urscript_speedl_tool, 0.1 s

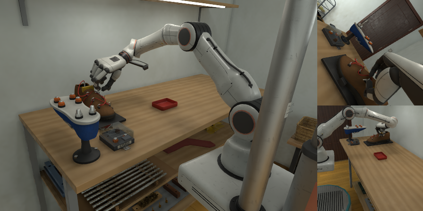R -269 333 984, -47 87 -15, -40 -36 -84, 3, tips 24 48 155, 25 85 157, 9 62 105, -14 57 94, -31 55 84. Base. Camera 445, 2 37 93, 100 -4 0

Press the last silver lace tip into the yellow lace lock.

speedl(in_tool([0.020, -0.020, 0.001, 0.00, 0.00, 0.00]), a=5)
rq_move(249)
set_thumb([0.000, 0.000, 0.000])
set_index([0.000, 0.000, 0.000])
set_middle([0.000, 0.000, 0.000])
set_ring([0.000, 0.000, 0.000])
set_little([0.000, 0.000, 0.000])
set_base([0.000, 0.000, 0.00])
